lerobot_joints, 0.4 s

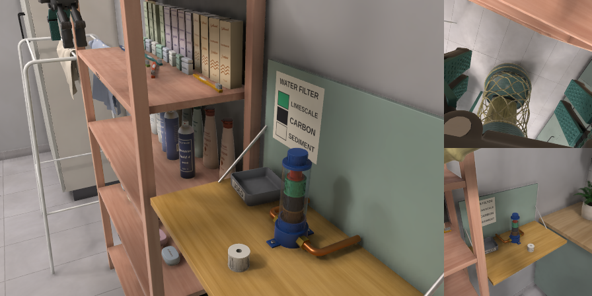R joints 152 11 47 101 -29 -68 53, 627 63 312, 0 0 -100, 0 -100 0, 112. Torso joints 556. Camera 404 -951 482, 50 76 -42, 84 -55 0
{"j1.pos": 151.8, "j2.pos": 10.6, "j3.pos": 46.9, "j4.pos": 101.4, "j5.pos": -29.4, "j6.pos": -68.2, "j7.pos": 52.9, "grip.pos": 100, "t1.pos": 555.7}

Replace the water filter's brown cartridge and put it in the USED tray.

{"j1.pos": 157.5, "j2.pos": 17.5, "j3.pos": 44.7, "j4.pos": 110.8, "j5.pos": -30.4, "j6.pos": -67.2, "j7.pos": 53.7, "grip.pos": 100, "t1.pos": 555.9}
